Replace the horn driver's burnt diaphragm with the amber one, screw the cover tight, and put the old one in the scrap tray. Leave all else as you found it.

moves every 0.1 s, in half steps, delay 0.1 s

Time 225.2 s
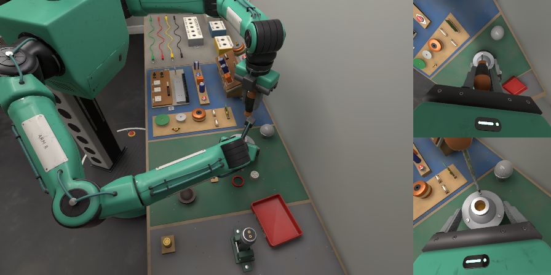C552 R533660371523571567594500467098e433621300 L536621378500600500582500443029e511579467

hold
hold
L496502502
L496506502
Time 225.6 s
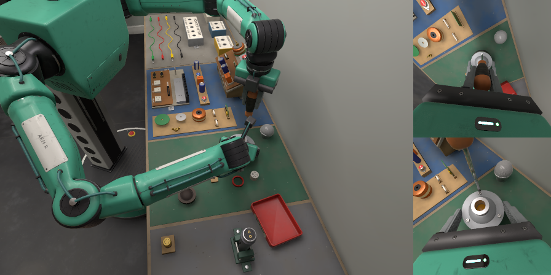C552 R533660371523571567594500467098e433621300 L536621378500600500588500453029e511578467

L496508502
L498506502500506500500
L498504504500548500500
L498502504500594502500
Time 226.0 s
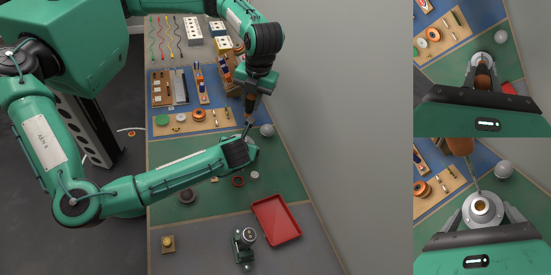C552 R533660371523571567594500467098e433621300 L536623377500600500586500448029e511579467

L500502504500618502500e500508494
L498502504500622502500
L498502504500622502500e498502498
L498502502500622502500
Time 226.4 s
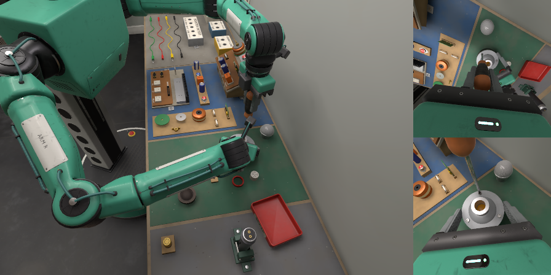C552 R533660371523571567594500467098e433621300 L536623378500600500530500404029e511580467

L498502502500622502500
L498502502500622502500e499508492
L498502504500622502500
L498502504500622502500e500506494
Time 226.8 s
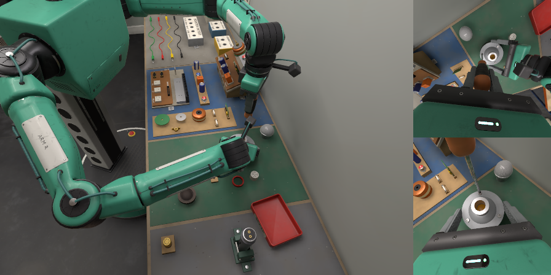C552 R533660371523571567594500467098e433621300 L536623377500600500445500417029e511580467

L498502504500622502500
L498502504500622502500e499502492
L498502504500622502500
L498502504502622502500
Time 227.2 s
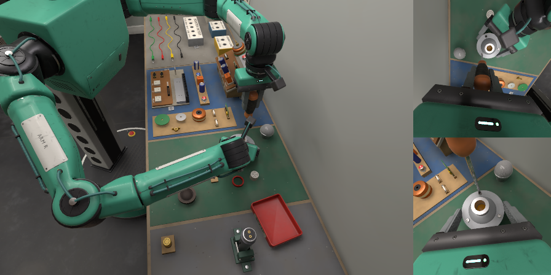C552 R533660371523571567594500467098e433621300 L536623378500600500400500491029e512581467

L498502502502620502500e496504494
L498502504502620502500
L498502504500622500500
L498502504500622500500e500504496
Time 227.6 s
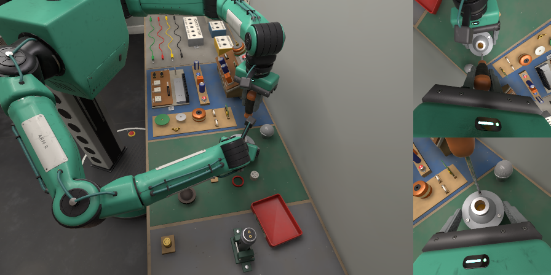C552 R533660371523571567594500467098e433621300 L536623377500600500430500571029e511581467

L498502504500622502500
L498502504502622502500
L498502504500622500500e500502496
L498502504500612500500
